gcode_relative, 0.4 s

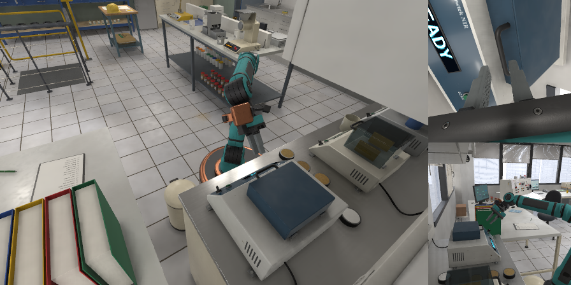R 315 419 1145, 0 70 -72, 0 72 70, 26. Camera 747 778 1657, -41 -62 -67, -85 52 4

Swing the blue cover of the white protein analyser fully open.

G91 G1 X2.7 Y32.8 Z-30.4
